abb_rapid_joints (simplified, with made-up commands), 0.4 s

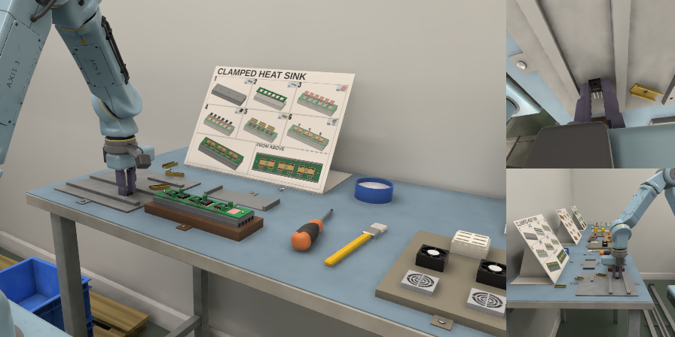R joints 9 21 26 122 -26 46 -74, 455 90 14, 1 0 -100, 100 -2 1, 15. Torso joints 356. Base. Camera -156 -639 335, 81 52 -28, 54 -84 2
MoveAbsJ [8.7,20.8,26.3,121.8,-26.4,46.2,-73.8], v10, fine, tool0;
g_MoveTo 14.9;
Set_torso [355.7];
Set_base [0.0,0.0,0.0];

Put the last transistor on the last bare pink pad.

MoveAbsJ [10.0,18.3,27.3,120.2,-25.5,50.7,-77.1], v80, fine, tool0;
g_MoveTo 10.2;
Set_base [0.0,-0.1,0.0];
